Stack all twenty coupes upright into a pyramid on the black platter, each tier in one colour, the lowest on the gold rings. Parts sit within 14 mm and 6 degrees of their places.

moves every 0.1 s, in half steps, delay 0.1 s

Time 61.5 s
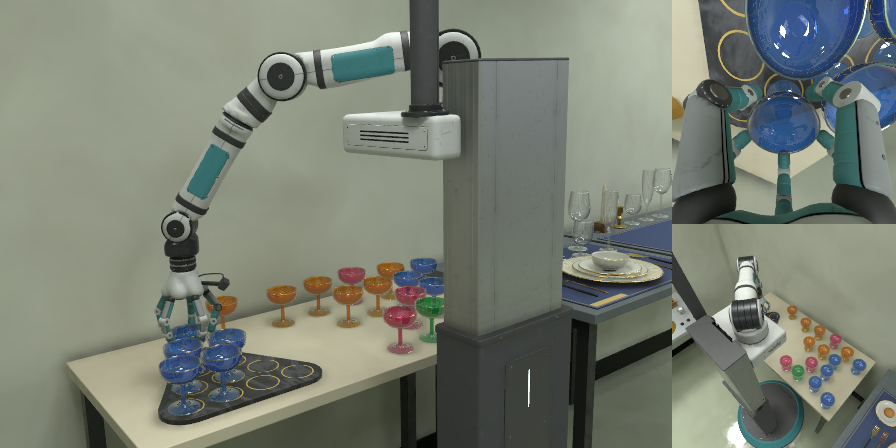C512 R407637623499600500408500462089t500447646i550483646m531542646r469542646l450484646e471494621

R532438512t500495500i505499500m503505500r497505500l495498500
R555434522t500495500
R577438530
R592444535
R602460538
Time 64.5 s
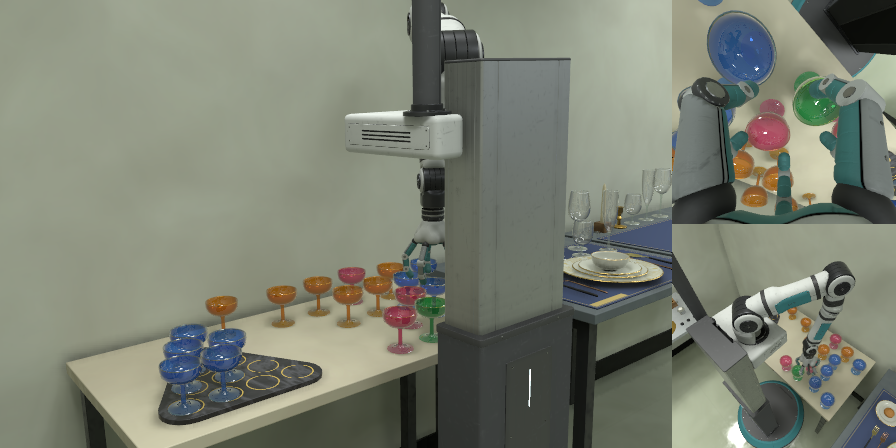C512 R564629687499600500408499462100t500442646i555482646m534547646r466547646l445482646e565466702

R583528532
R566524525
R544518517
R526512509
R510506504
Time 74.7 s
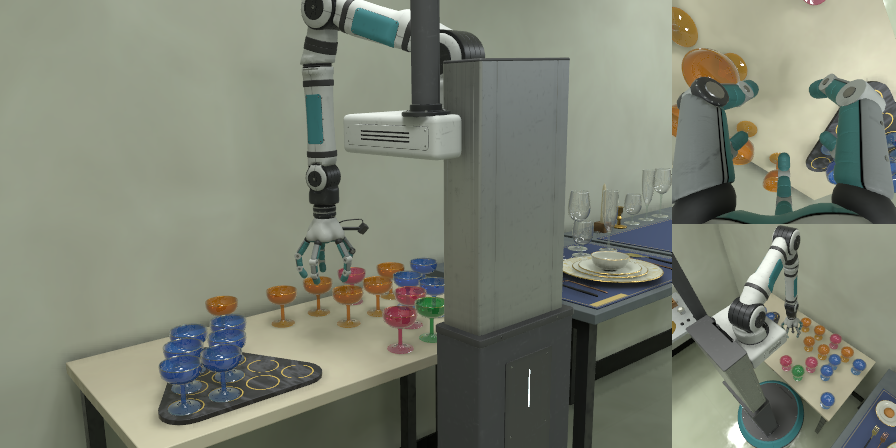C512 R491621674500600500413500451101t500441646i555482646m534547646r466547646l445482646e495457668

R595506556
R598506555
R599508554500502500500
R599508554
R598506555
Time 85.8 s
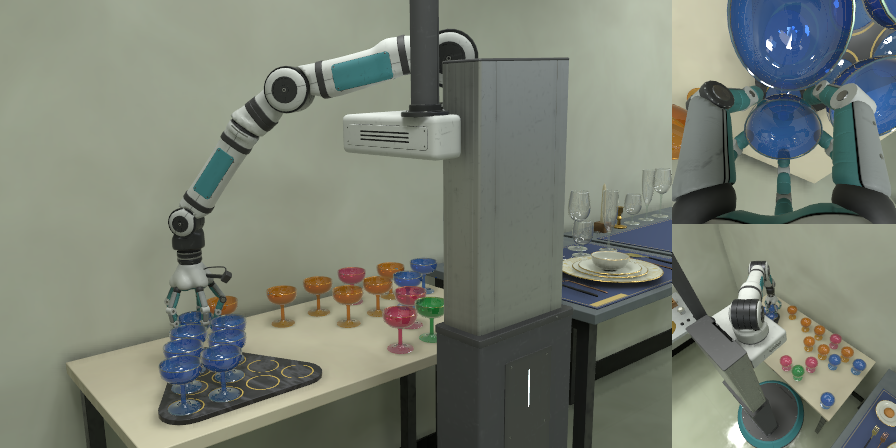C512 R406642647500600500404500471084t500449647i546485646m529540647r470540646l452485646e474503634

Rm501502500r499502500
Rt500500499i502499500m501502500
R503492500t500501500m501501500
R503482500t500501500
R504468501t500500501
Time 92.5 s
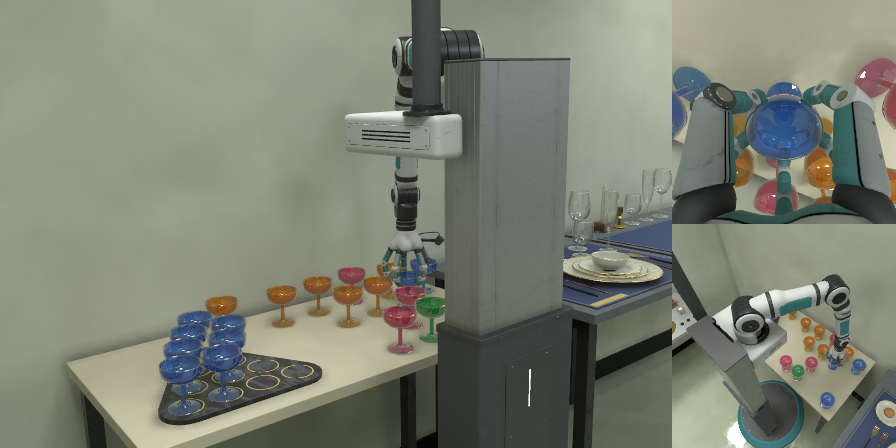C512 R546645736501600500406500466078t500453646i546485646m527539646r472538646l455485646e550485705

R502450494t500513497i481506495l519506495
R504434490i482506495m489484495r510485495l518506495
R508416475m490484495
R510406461500498500500t500512497r510485496
R502406446l517506496
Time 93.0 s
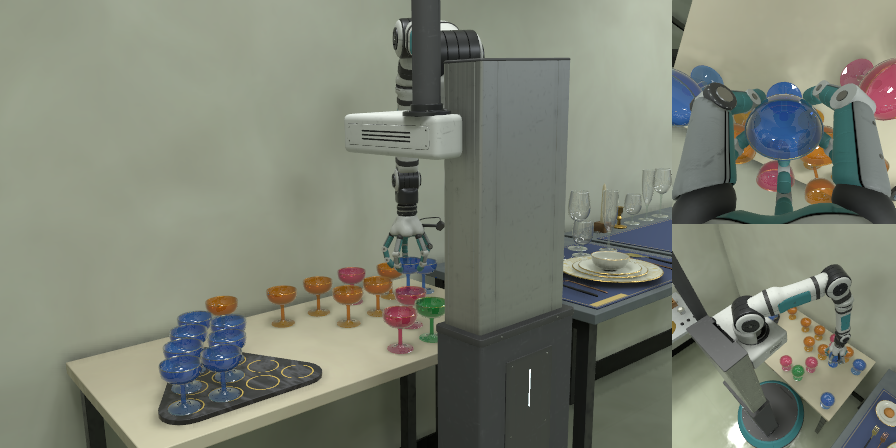C512 R547631733501600500406501466078t500453646i546485646m527539646r472538646l455485646e550471703

R488416434499496502500
R465434425499494502500
R446452419500494500500
R430470416498494499500
R422484419498492499500
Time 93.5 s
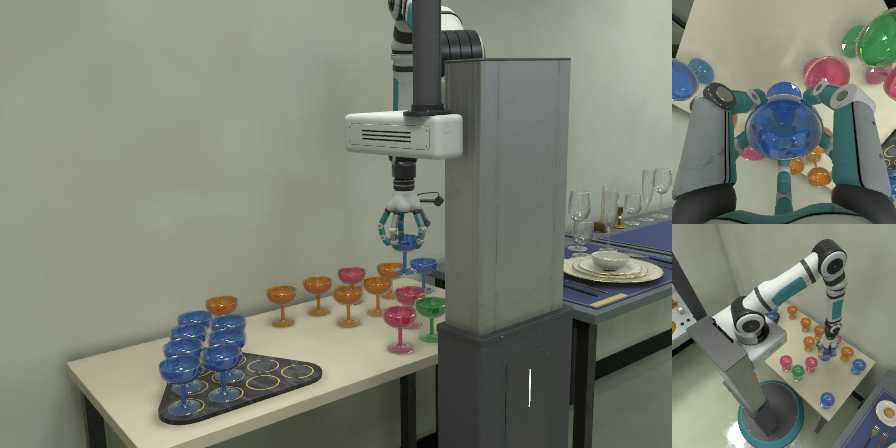C512 R541611716500600501407500462078t500453646i546485646m527539646r472538646l454485646e545449694

R418494421500490500500
R417498425499490502500
R417502425499490502500
R415506424500490500500
R415508424500490500500
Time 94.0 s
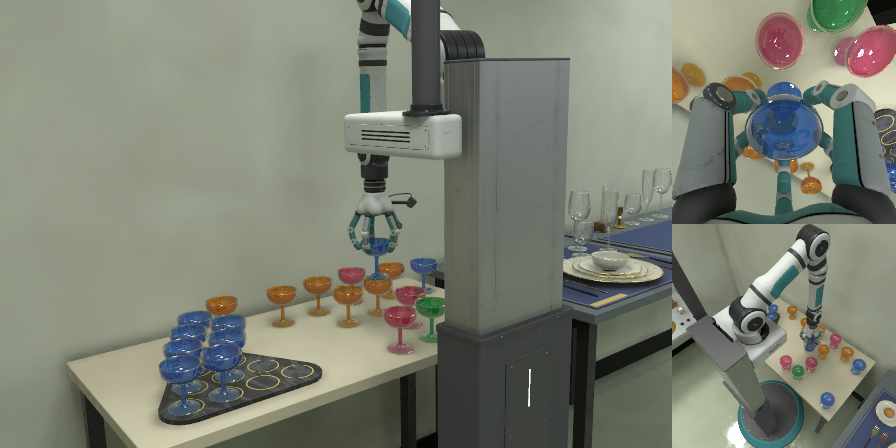C512 R520610695500600500411500454078t500453646i546485646m527539646r472538646l455485646e525446685

R417508425500490500500
R418508426500490500500
R418508426500488500500
R418510426500488500500
R420510425500488500500
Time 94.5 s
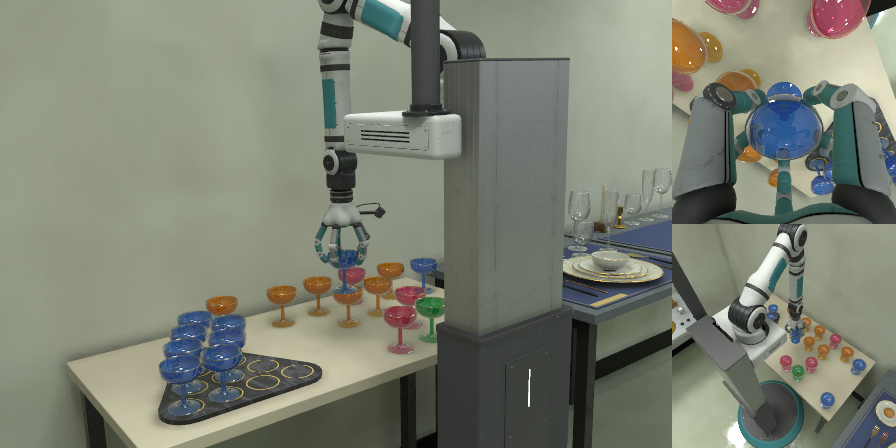C512 R497613675500600500416500446078t500453646i546485646m527539646r472538646l455485646e502448670

R418510424499490502500
R417510425499490502500
R418512426500490500500
R418514426500490500500
R420520425502490501500
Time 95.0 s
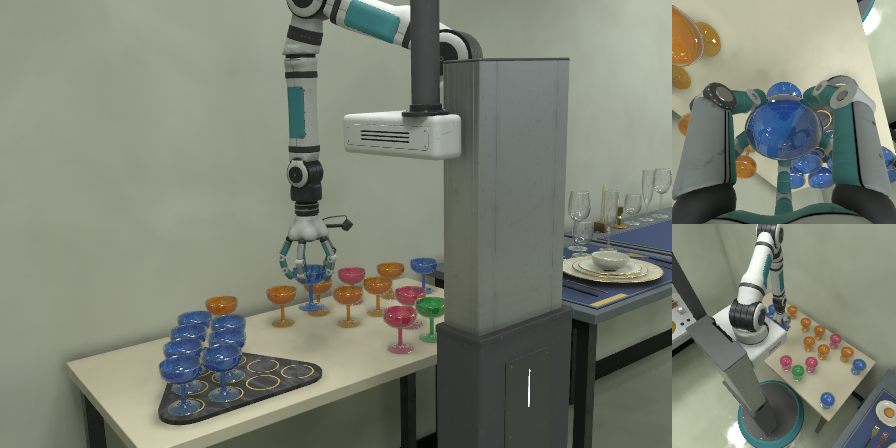C512 R476617654500600500422500438078t500453646i546485646m527539646r472538646l455485646e487453650

R422528425502492501500
R430538428500494500500
R436546434499494502500
R449548445499494502500
R463544460
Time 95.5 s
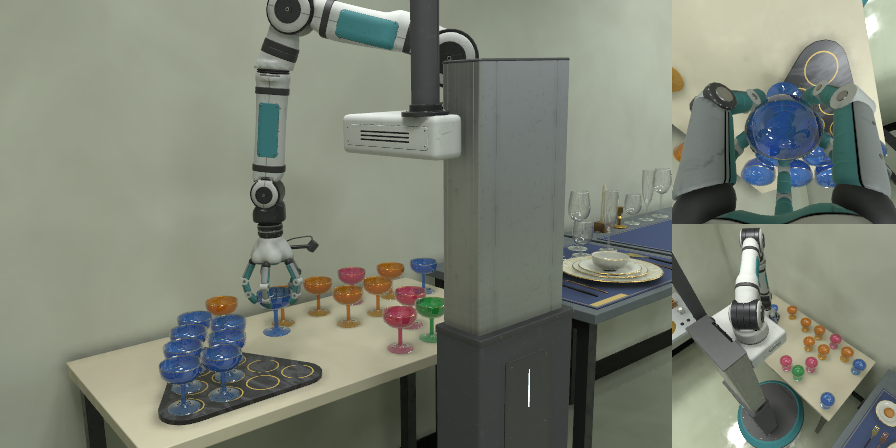C512 R454627633501600500427501432078t500453646i546485646m527539646r472538646l455485646e475466629

R478534476499496502500
R489522488
R497508495
hold
hold
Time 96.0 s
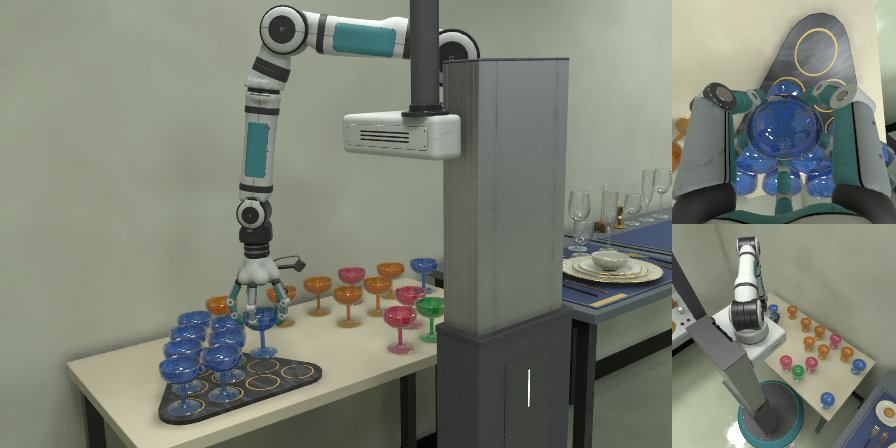C512 R449634628501600500428500430078t500453646i546485646m527539646r472538646l455485646e473472626

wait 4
R504496501
hold
hold
hold
R503514500
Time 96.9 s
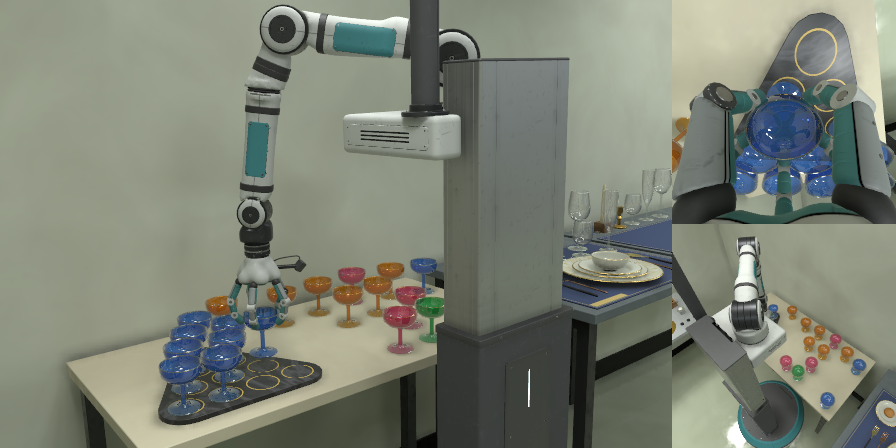C512 R449634629500600500428500430078t500453646i546485646m527539646r472538646l455485646e473472626

R503530500502500501500
R504532501
R503522500
R503514500
R503508500t500509498i487504497m493488497r508489497l514504497
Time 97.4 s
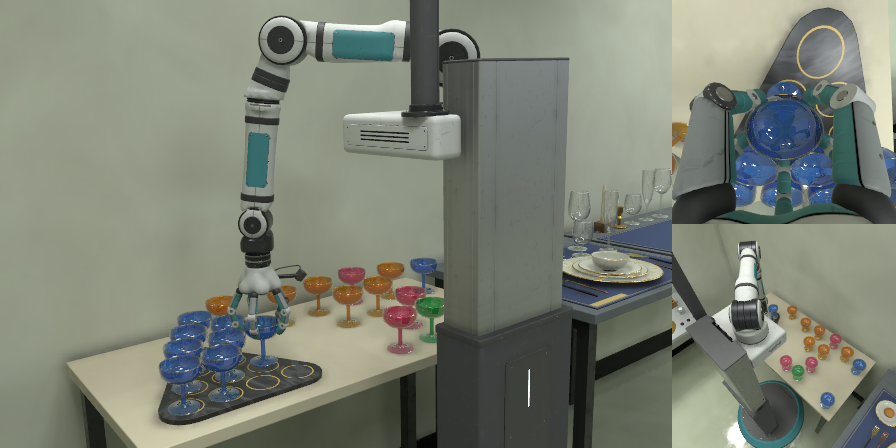C512 R449641629500600500428500430078t500453646i546485646m527539646r472538646l455485646e472479626

Rt500503499i495502499m497496499r503496499l505501499
Rt500499500i501500500m500501500r500501500l499500500
hold
Rt500499500m501500500r500501500
Ri501500500m501500500r499500500l499500500
Rt500497500i503499500m502502500r498502500l497499500
Rt500496500i504499500m502503500r497503500l496499500
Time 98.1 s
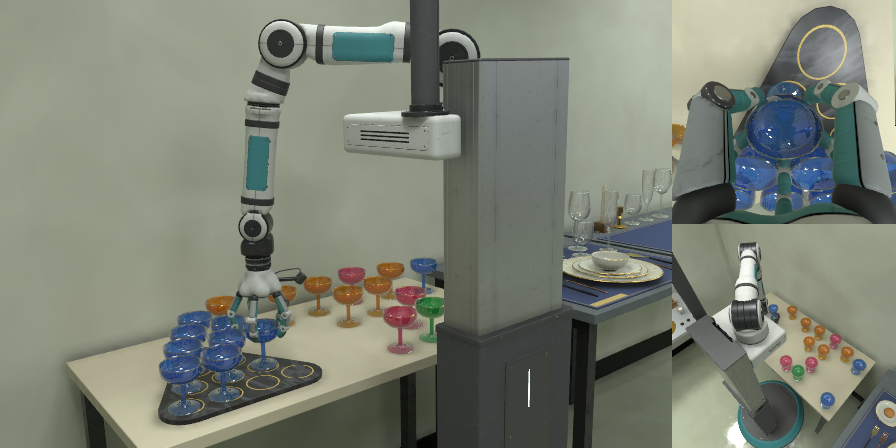C512 R449642629500600500428500430083t500451646i548484646m529540646r471540646l452484646e472479626

Rt500497500i503499500l497499500
Ri501500500r499501500l499500500
Rt500499500
R503488500
R503474500
R504460501
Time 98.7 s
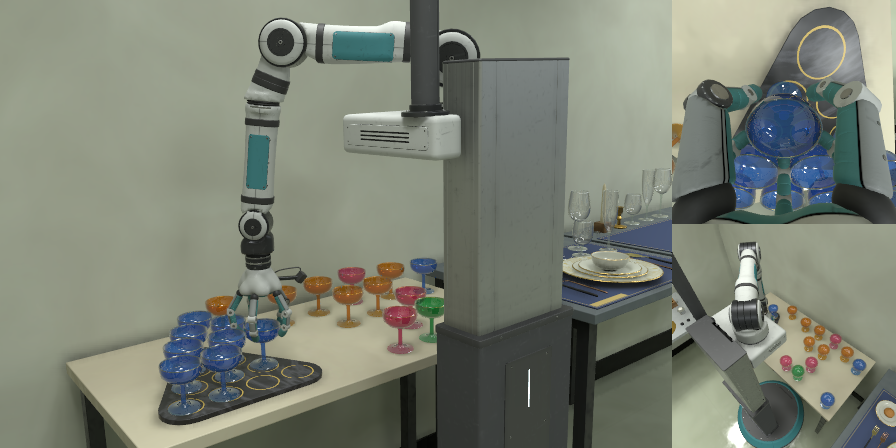C512 R449640629500600500428500430090t500447646i551484646m531543646r469543646l449484646e472479626

R510450504t500498500i501499500m502502500r499502500l498499500
R528442511t500495500i505498500m504504500r497505500l495498500
R548438521t500495500
R569438531
R582444537500502500500
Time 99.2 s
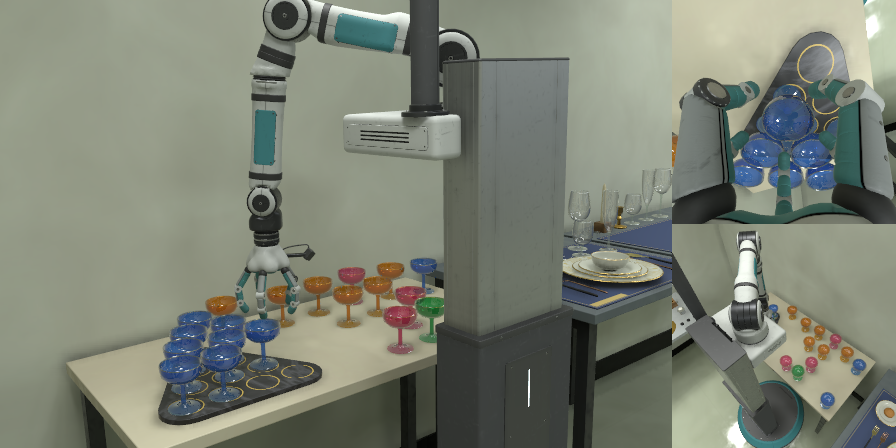C512 R456626632499600500428500430099t500442646i555482646m534546646r466547646l445482646e475465629

R585460537
R579476534498502499500
R580488535
R591496542501502498500
R598500545
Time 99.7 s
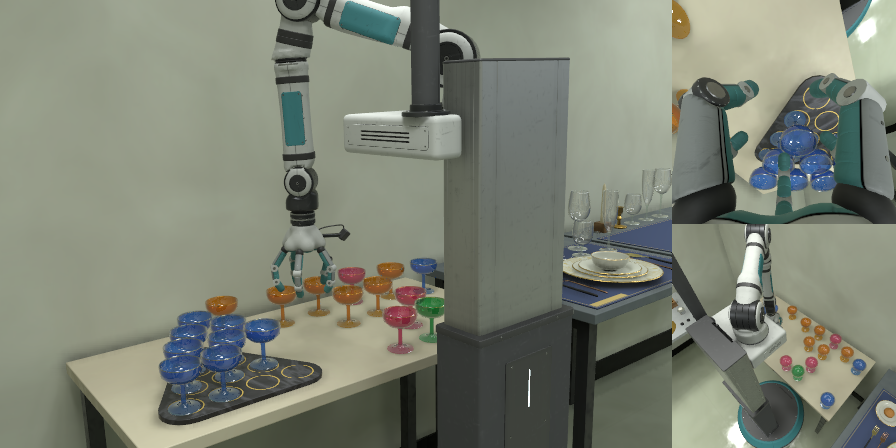C512 R481619643500600500427500431100t500442646i556482646m534547646r466547646l445482646e483454643

R603504547500504500500
R604506545500504500500
R602506544
R602504544501504498500
R601502545
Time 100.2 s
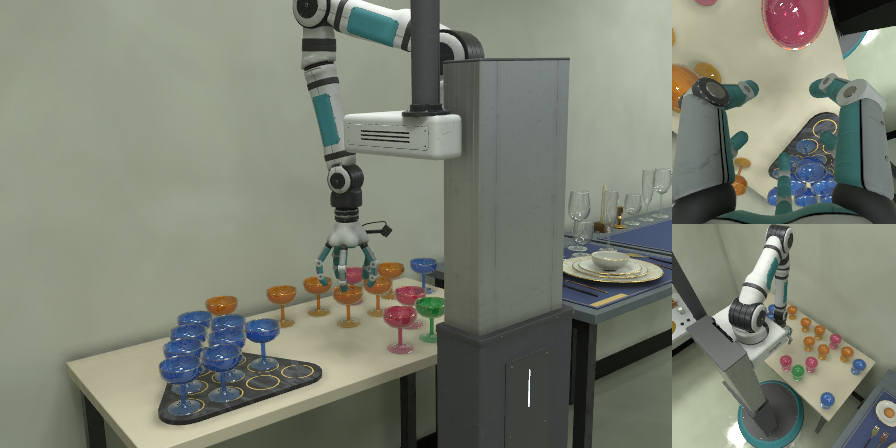C512 R504620655500600500426500433100t500442646i556482646m534547646r466547646l445482646e491457661

R601502545500504500500
R602504544500504500500
R602504544501504498500
R601506545503504500500
R601506545501504498500
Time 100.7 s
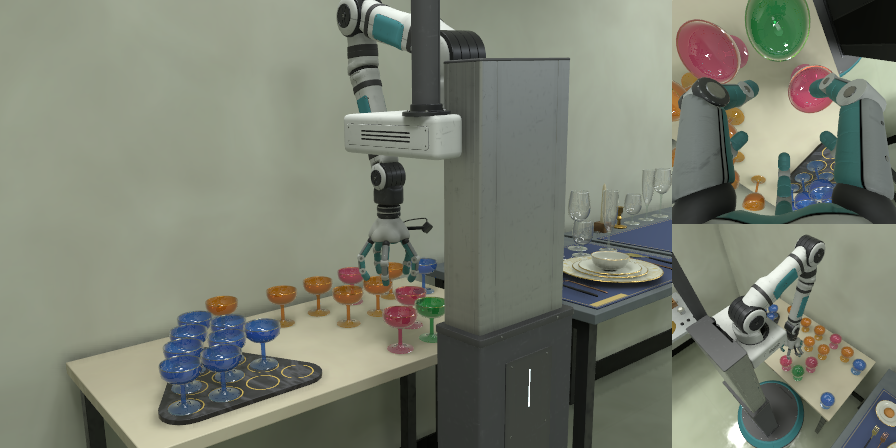C512 R534622668499600500423499436100t500442646i556482646m534547646r466547646l445482646e523461692

R603506547501504498500
R601506548501504498500
R601508545501504498500
R600506544501504498500
R600504544
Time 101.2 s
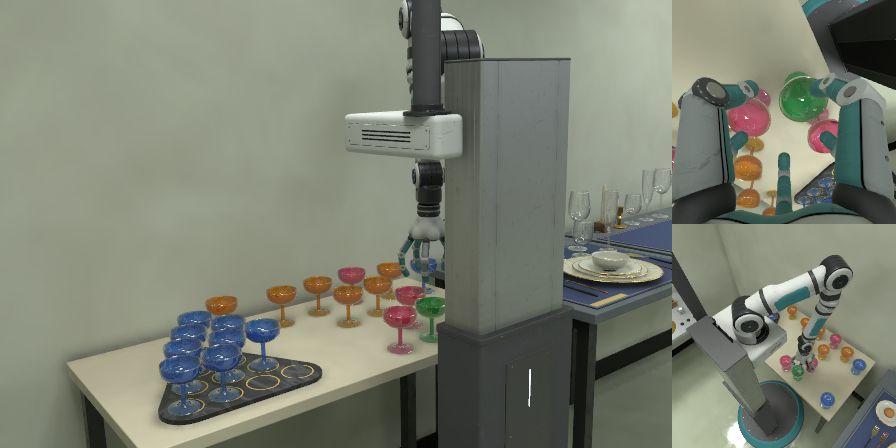C512 R558624680500600500421500438100t500442646i556482646m534547646r466547646l445482646e554462701

R600504547501504498500
R600508544
R600510544500502500500
R597516544500502500500
R595522543501504498500
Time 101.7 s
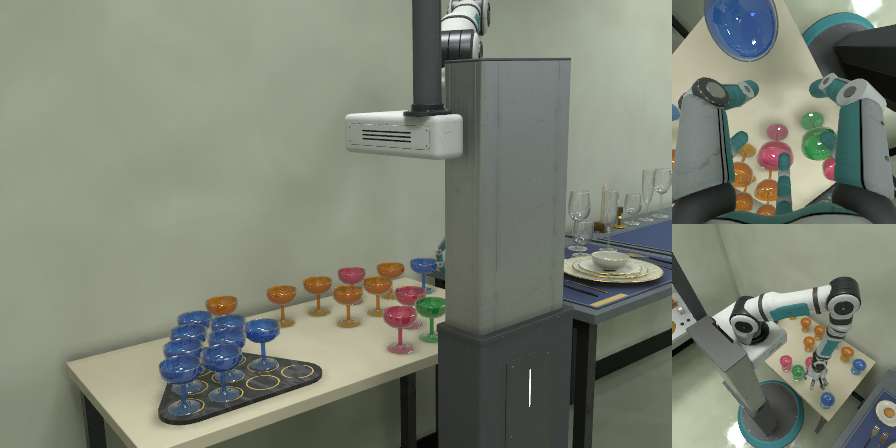C512 R584626692499600500420499440100t500442646i556482646m534547646r466547646l445482646e584461697

R591526542
R584526538
R569526531498502499500
R550522522
R531516516
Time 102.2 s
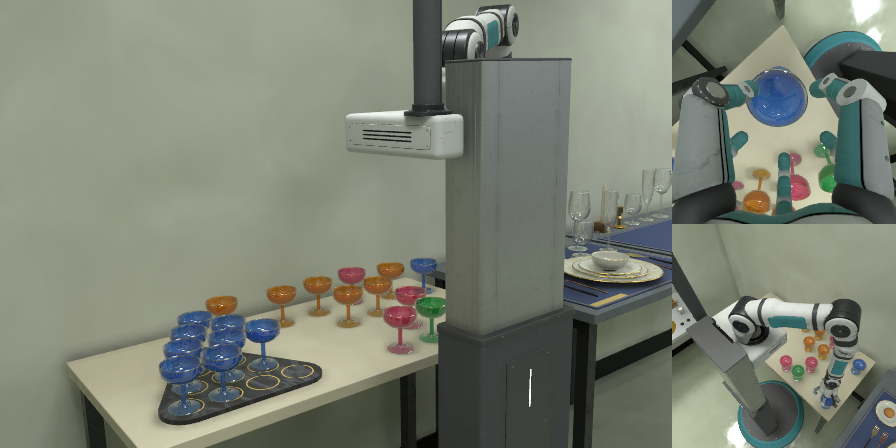C512 R607634703500600499418499442100t500442646i556482646m534547646r466547646l445482646e601470693

R516508509
R506502502
hold
hold
hold
hold
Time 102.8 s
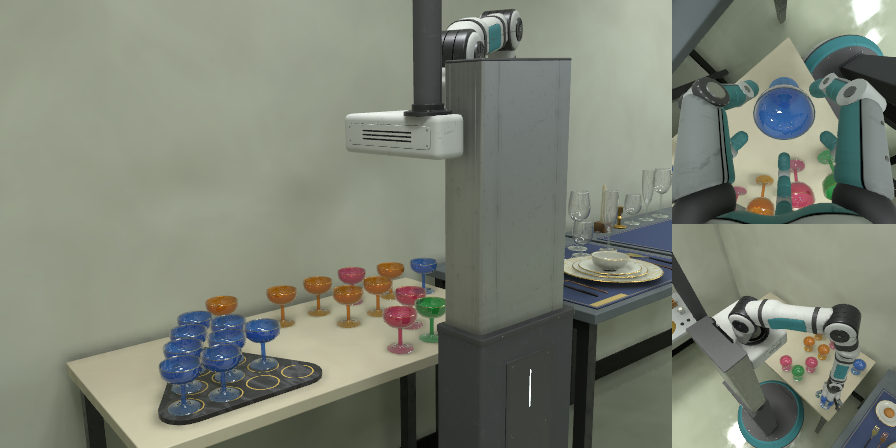C512 R609635704500600500418500442100t500442646i556482646m534547646r466547646l445482646e602472692

hold
R495498496
hold
R498500496
hold
hold
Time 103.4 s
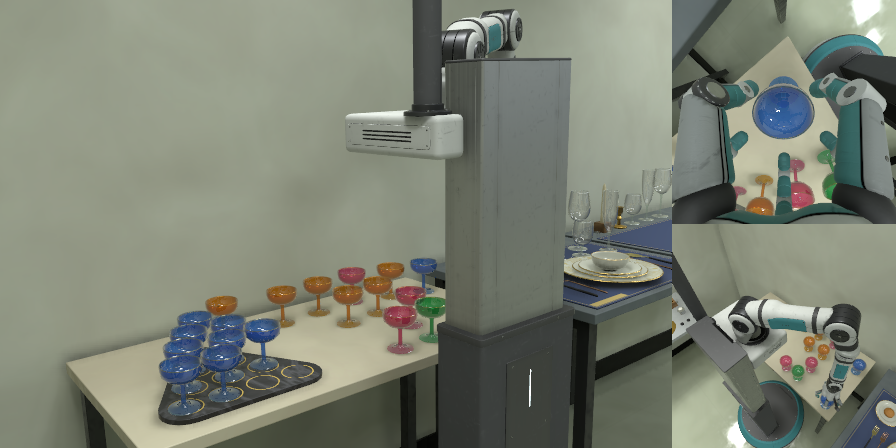C512 R609635704500600500418500442100t500442646i556482646m534547646r466547646l445482646e602472692

R498518499t500501500i498501500m499499500r501499500l501501500
R498536499t500504500i495502500m497496500r503496500l505502500
R500540497t500502500i498501500m499499500r501499500l501500500
R501530498t500502500i498501500m498498500r501498500l503501500
R498516499t500508499i490503499m493491499r506491499l510503499
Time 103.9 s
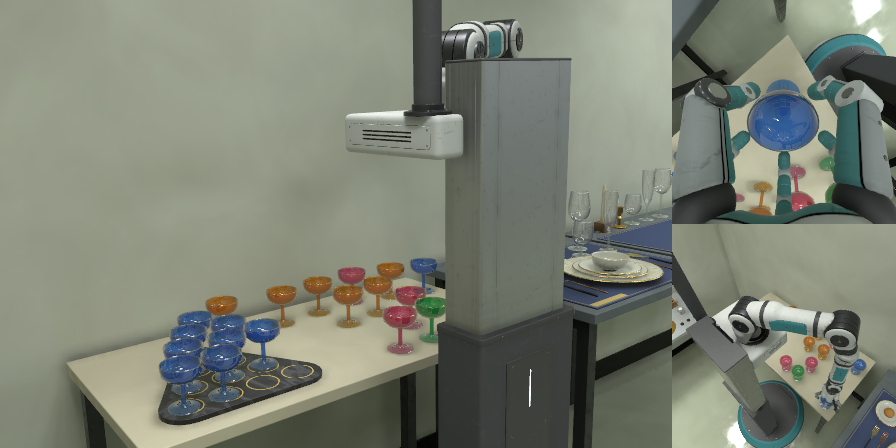C512 R609642704500600499418500442095t500444646i553483646m533545646r467545646l447483646e603478693

Rt500501500i499500500m499499500r501499500l501500500
hold
Rt500499501i499500501m500499501r500499501l501500501
Ri496501500m497496500r503496500l504502500
Rt500501500m497496500r503496500l505502500
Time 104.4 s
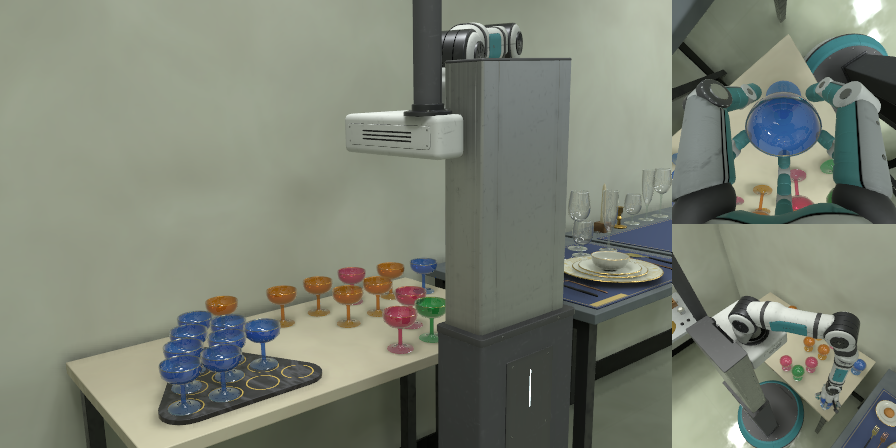C512 R609644704500600500418500442089t500446647i549484646m530542647r469542647l451484647e603480694

Rt500499500i495502500m497497500r503496500l505502500
Rt500506499i493503499m495494499r504494499l507502499
Rt500513497i485505496m490487496r509487496l515505496
Rt500517496i478507493m486481493r514481493l522507493
Ri478507494
R500496497l521507494
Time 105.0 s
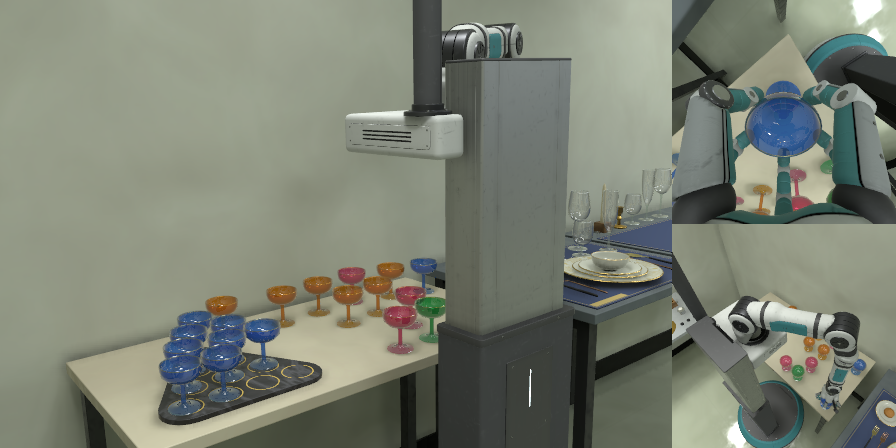C512 R609644704500600500418500442080t500450646i546485646m528538646r472538646l455485646e603480694

R500486497r513483494
R498472499
R493458496
R485444493
R466432481
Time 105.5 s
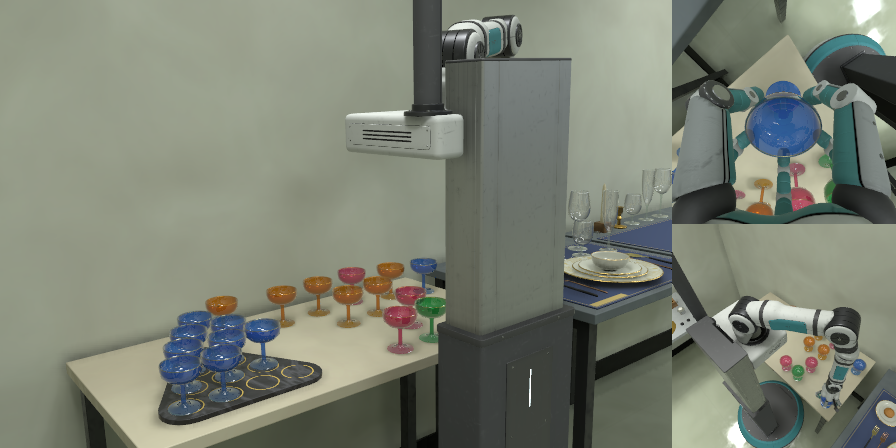C512 R608637703500600500418500442080t500450646i546485646m528538646r472538646l455485646e602475693

R448424471
R432426462
R422432456500498500500
R414444452
R410454451
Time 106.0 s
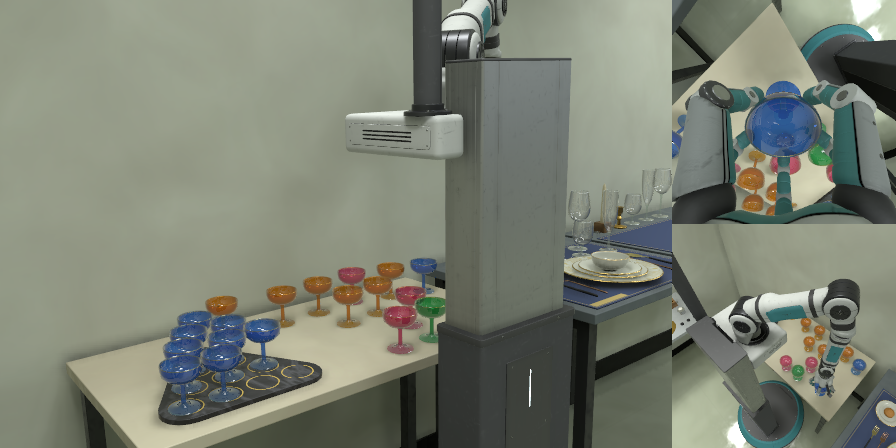C512 R592619695500600500419500442080t500450646i546485646m528538646r472538646l455485646e593456692

R407466448r514484494l520508494
R404476446497498500500
R401484446
R401490446500498500500
R402496445
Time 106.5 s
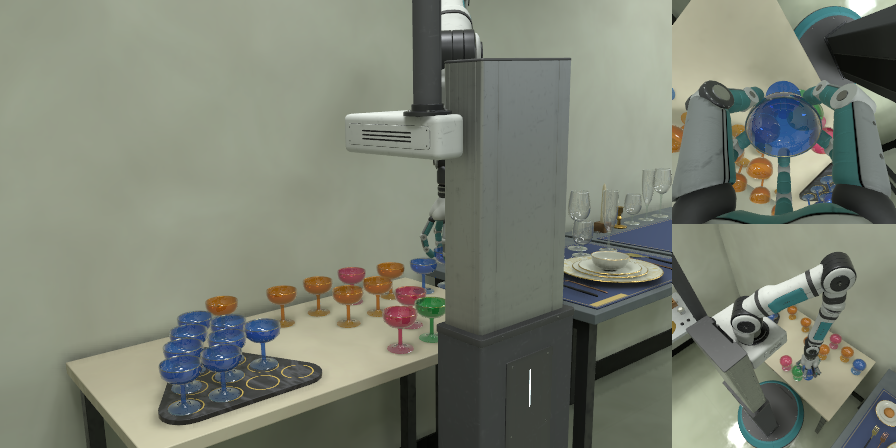C512 R567612681501600499419500441080t500450646i546485646m528538646r472539646l455485646e571449694

R402498445
R406498447500498503500
R408500444
R412500442499498502500
R415498442
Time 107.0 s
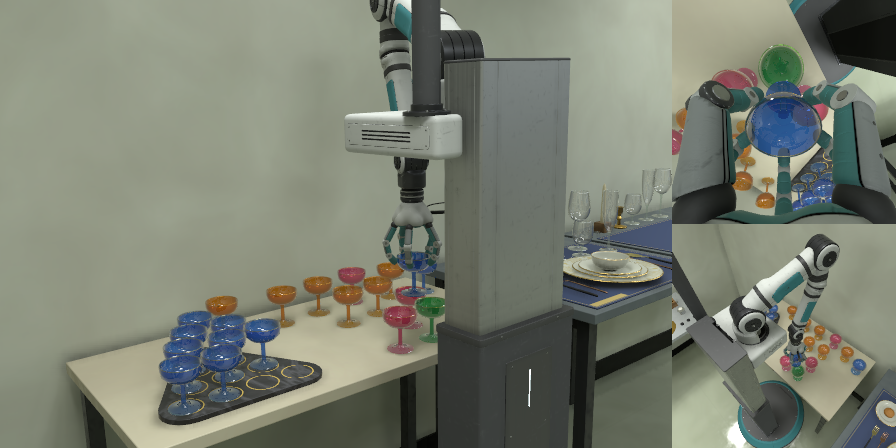C512 R539612665501600500420501440080t500450646i546485646m528538646r472539646l455485646e528451690

R415498445
R417498444500498503500m485483494
R418500442
R416500441499498502500
R415502439499498502500
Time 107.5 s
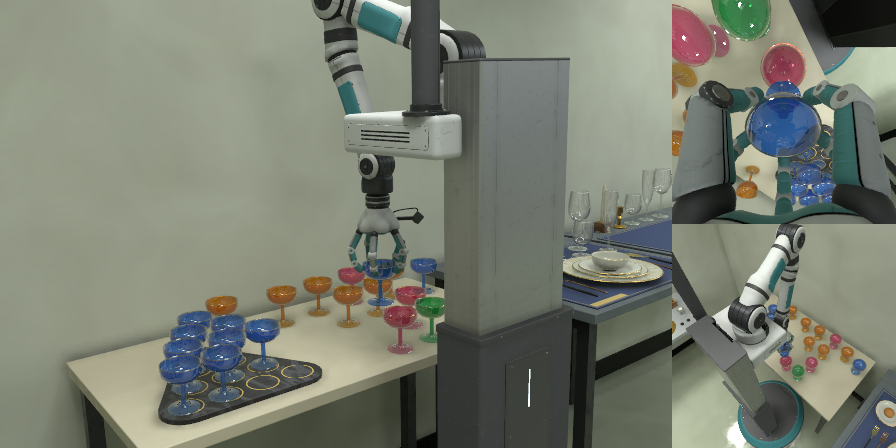C512 R517612649501600500421500439080t500450646i546485646m528538646r472539646l455485646e496451665

R415504437
R414508434499498502500
R413508432
R414508431500498500500
R414508431
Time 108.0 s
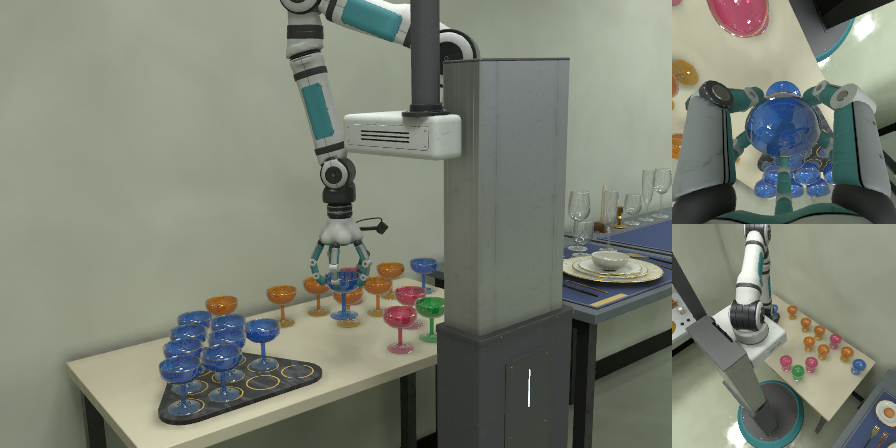C512 R496614633501600500422501438080t500450646i546485646m528538646r472539646l455485646e484451640

R417510431499498502500
R416512432
R416518435
R415526439502498501500
R417536444
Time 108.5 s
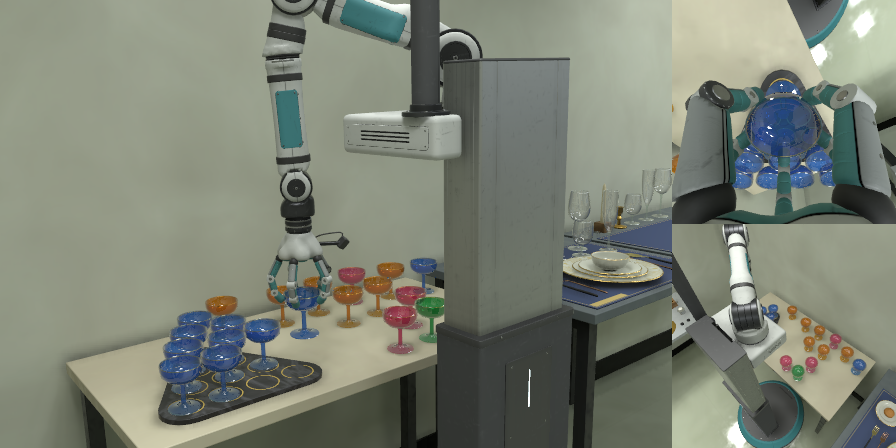C512 R473619615501600500423501437080t500450646i546485646m528538646r472539646l455485646e479453617

R420544449
R429548457499500502500
R444546467
R459536477
R475524486
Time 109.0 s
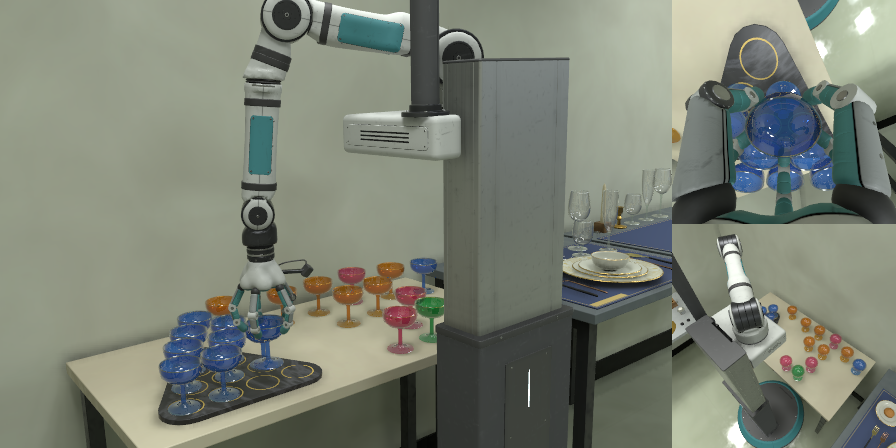C512 R454631603501600500423501436080t500450646i546485646m528538646r472539646l455485646e475467606

R490514494
hold
hold
hold
Ri479507494r515484495l520507495
hold
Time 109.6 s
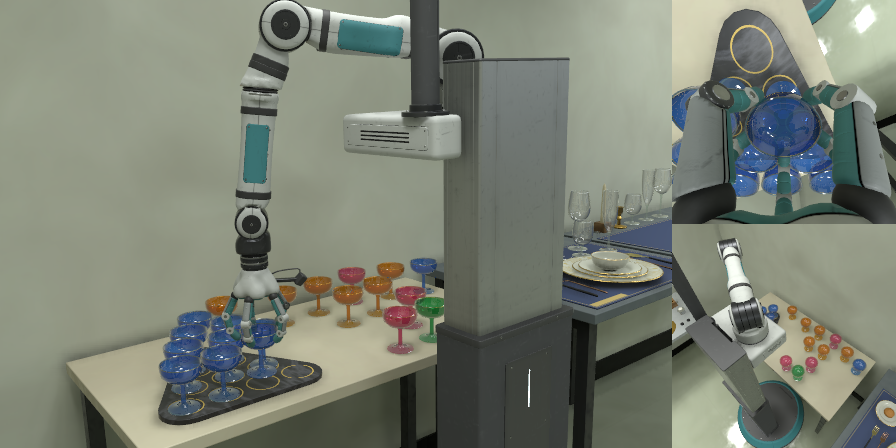C512 R451634602500600500423500436080t500450646i546485646m528538646r472539646l455485646e474472605

R504496501500498500500
hold
hold
hold
R502514501
R502526501
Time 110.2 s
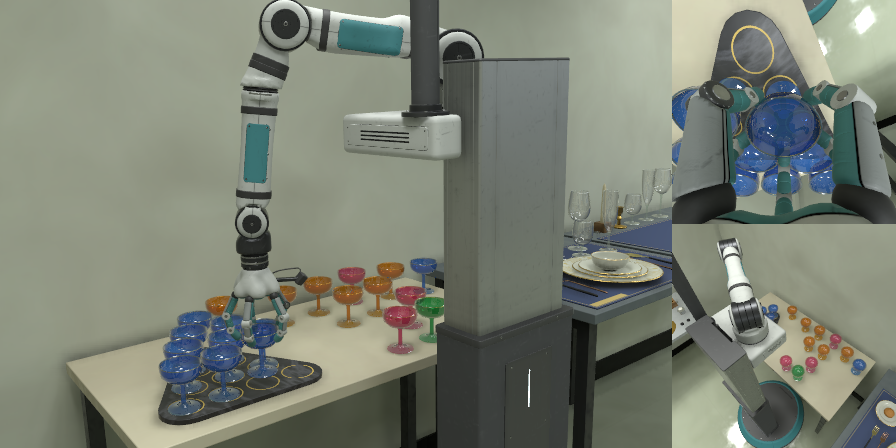C512 R451635602501600500424500436081t500450646i546485646m528538646r472539646l455485646e474473605

R502528501
R500520500
R503512500
R503508500t500511498i484506496m488487495r512488496l515506496
Rt500504499i494502499m496496499r504496499l505502499
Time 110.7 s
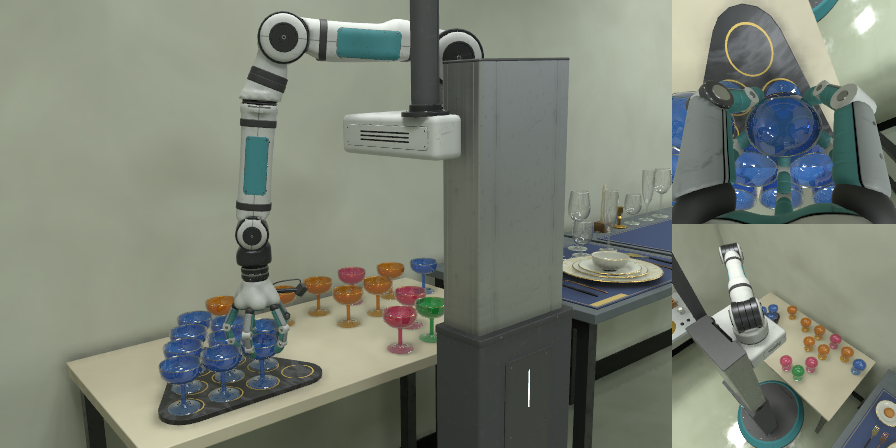C512 R451641602501600500424500436081t500450646i546485646m528538646r472539646l455485646e473478605

Rt500499500i501500500m500500501r500500501l499500500
Rm500501500r500501500
Rt500499500
Rt500499500i501500500m500500499r500500499l499500500
Rt500498500i502499500m501501500r499501500l498499500
Rt500498500r499502500
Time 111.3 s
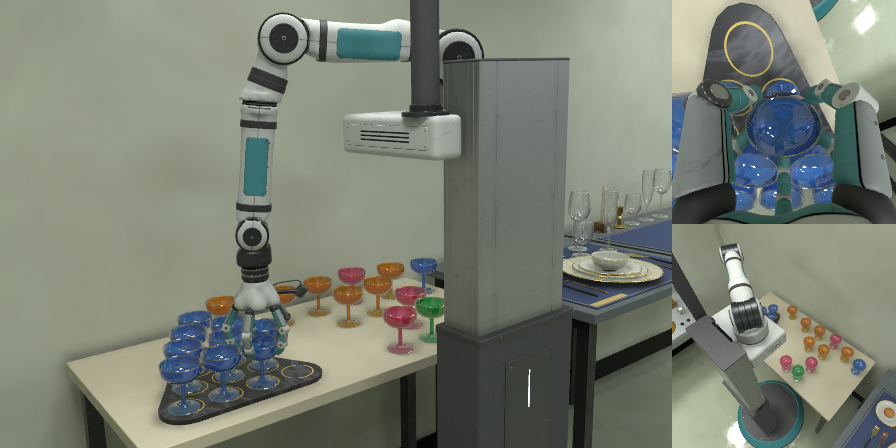C512 R451641602501600500424500436087t500447646i549484646m530540646r470541646l451484646e473478605

Rm501501500
Rt500500501m502502500r499502500l498499500
R503498500t500501500
Rl499500500
Rm500501500
R503496500
R503486500
R503474500
R505462504
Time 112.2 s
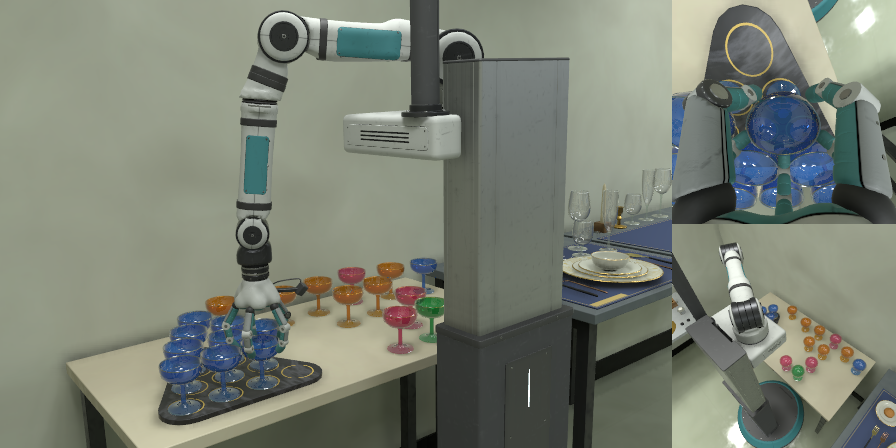C512 R451638602500600500424500436089t500447646i550484646m531542646r469543646l450484646e473476605

R509456511t500498500i502499500m501502500r499502500l498499500
R519446530t500495500i506498500m503505500r497504500l495498500
R535440549500502500500t500495500r496504500
R547440568l496499500
R554446578
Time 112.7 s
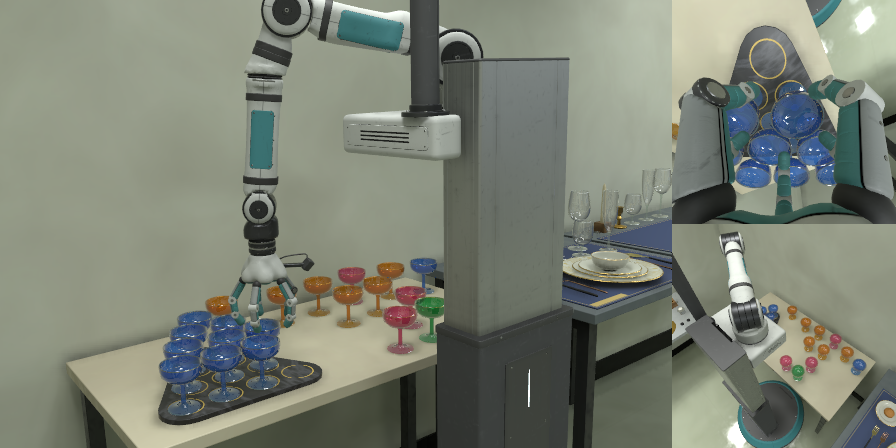C512 R458624612500600500423500436099t500443646i555482646m533547646r466546646l446482646e476461613

R558458585m501501500
R560470586r500501500
R562486588
R562496588
R560504589499502502500
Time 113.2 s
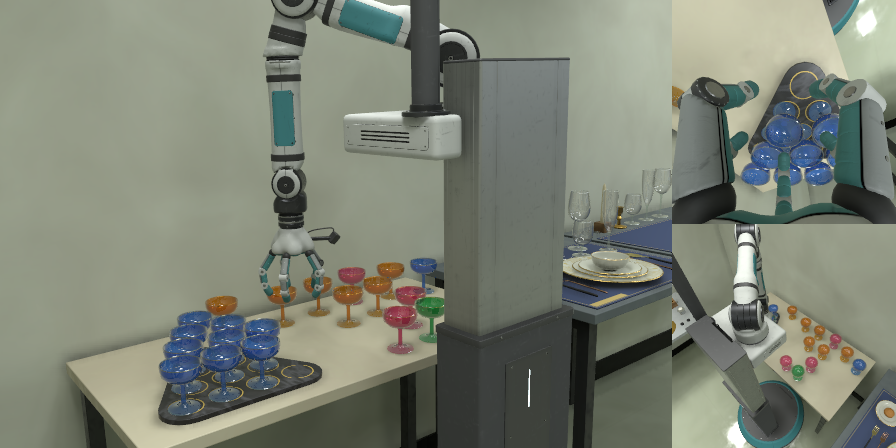C512 R473618635500600500423500436100t500442646i555482646m534547646r466547646l445482646e481454634

R562508591
R563508592
R562506591
R562504591501502498500
R563502592
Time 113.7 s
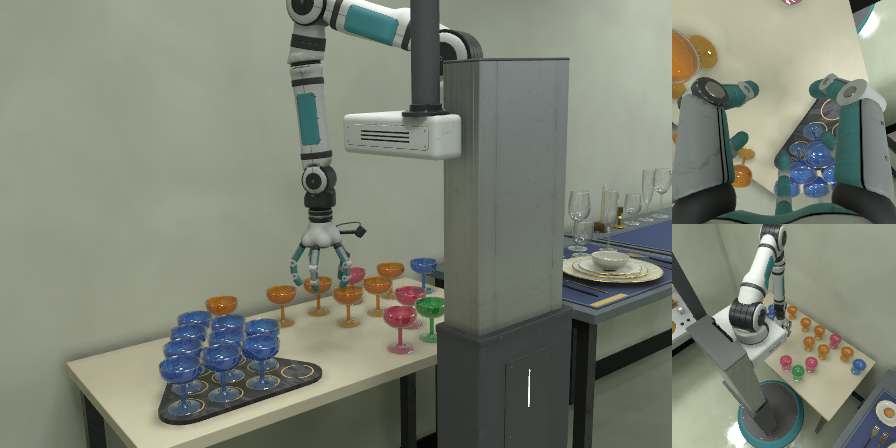C512 R487620657500600499422499437100t500442646i555482646m534547646r466547646l445482646e487456655

R563502592
R565502590
R562502591502502501500
R562504591
R563504592501502498500
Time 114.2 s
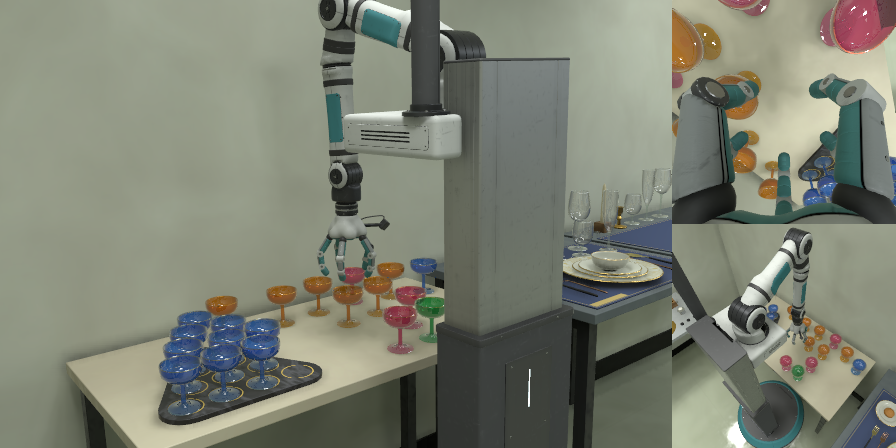C512 R504621682500600499422499438100t500442646i555482646m534547646r466547646l445482646e505457678

R562506593501502498500
R560506592
R562506593500502500500
R562504596
R562504593
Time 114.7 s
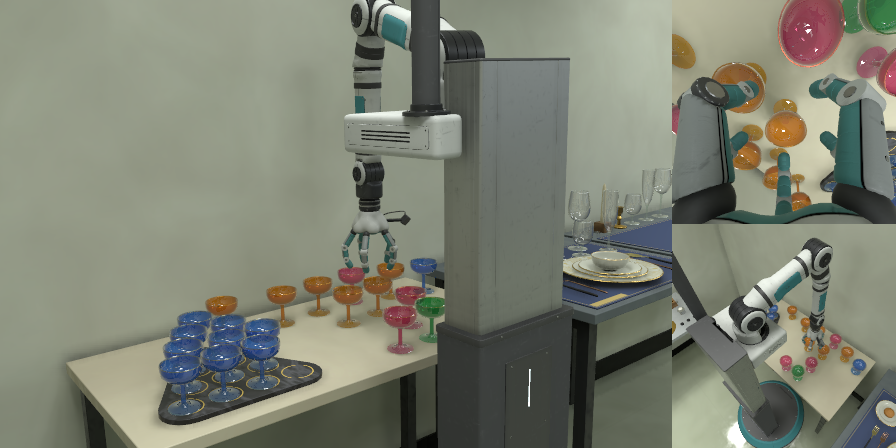C512 R520624707501600499420500439100t500442646i555482646m534547646r466547646l445482646e524460692

R563504592
R565504590501502498500
R563504592
R562504591
R562504591
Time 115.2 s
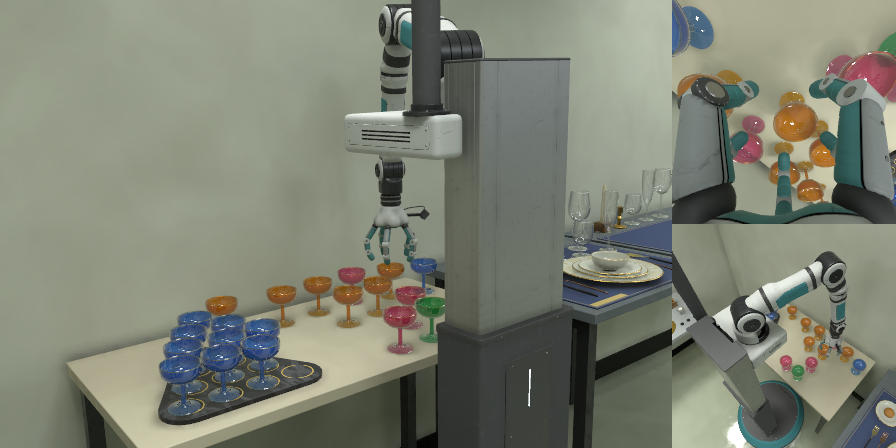C512 R538625734500600499420500440100t500442646i555482646m534547646r466547646l445482646e544467701

R563508589502502501500
R563514589
R562520588
R558524585501500498500
R555526583
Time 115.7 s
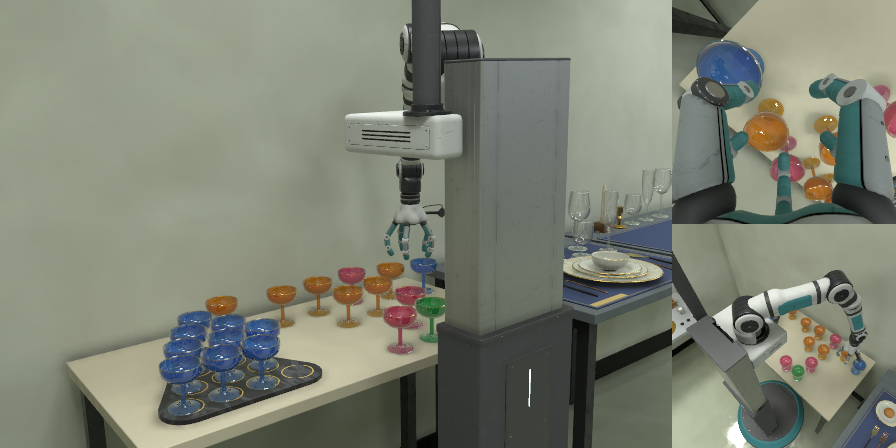C512 R554630758500600499419499441100t500442646i555482646m534547646r466547646l445482646e556480705

R549524572
R539522555
R525516538
R516512522
hold
